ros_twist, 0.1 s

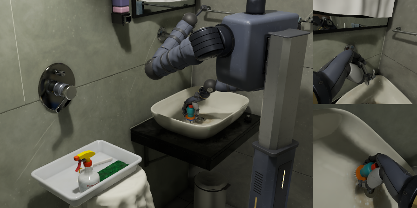R 525 -114 775, 1 0 -100, 96 28 1, 50, tips 14 14 124, 21 79 125, 4 79 125, -13 73 122, -27 75 109. L 574 -138 1213, 22 -64 -74, -97 -3 -26, 20, tips 15 -23 124, 16 -72 126, 6 -43 74, -10 -40 66, -22 -39 59. Base. Camera -911 1148 1622, 75 -54 -38, -58 -81 0

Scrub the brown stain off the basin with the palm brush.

right_twist: {linear: {x: -0.142, y: -0.051, z: -0.009}, angular: {x: 0.00, y: 0.00, z: 0.00}}
right_gripper: {position: 0.036}
right_thumb: {thumb_x: 0.000, thumb_y: 0.000, thumb_z: 0.000}
right_index: {index_x: 0.000, index_y: 0.000, index_z: 0.000}
right_middle: {middle_x: 0.000, middle_y: 0.000, middle_z: 0.000}
right_ring: {ring_x: 0.000, ring_y: 0.000, ring_z: 0.000}
right_little: {little_x: 0.000, little_y: 0.000, little_z: 0.000}
left_twist: {linear: {x: 0.000, y: 0.000, z: 0.000}, angular: {x: 0.00, y: 0.00, z: 0.00}}
left_gripper: {position: 0.019}
left_thumb: {thumb_x: 0.000, thumb_y: 0.000, thumb_z: 0.000}
left_index: {index_x: 0.000, index_y: 0.000, index_z: 0.000}
left_middle: {middle_x: 0.000, middle_y: 0.000, middle_z: 0.000}
left_ring: {ring_x: 0.000, ring_y: 0.000, ring_z: 0.000}
left_little: {little_x: 0.000, little_y: 0.000, little_z: 0.000}
cmd_vel: {linear: {x: 0.000, y: 0.000}, angular: {z: 0.00}}
